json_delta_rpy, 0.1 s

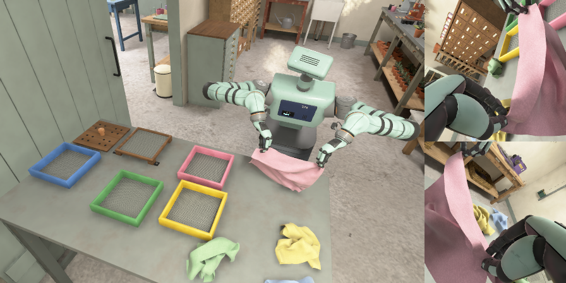R 601 -118 200, 20 0 -98, 72 67 15, 0, tips 13 34 103, 18 47 105, 3 47 104. L 602 117 199, 21 0 -98, -73 67 -15, 0, tips 13 -37 102, 18 -47 105, 3 -45 104. Base. Camera 1404 -91 858, -74 -22 -63, -32 94 4

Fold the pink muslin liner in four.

{}
